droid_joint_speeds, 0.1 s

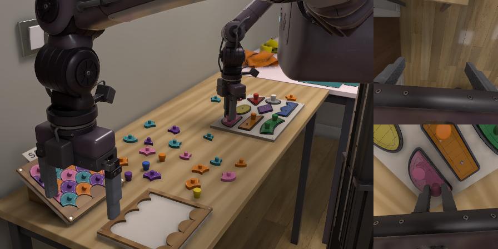R joints 75 99 -122 116 -46 -16 66, 235 -432 42, 0 0 -100, -55 83 0, 19. L joints 128 63 -142 97 -71 14 -173, 464 408 235, 0 0 -100, -93 36 0, 110. Torso joints 842. Base. Camera 251 950 609, 9 -91 -40, -99 -10 1

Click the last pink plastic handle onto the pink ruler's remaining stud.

[-0.03, -0.03, -0.03, -0.03, 0.06, 0.00, -0.01, 1.00, 0.00, 0.00, 0.00, 0.00, 0.00, 0.00, 0.00, 0.00, 0.000, 0.000, 0.000, 0.00]
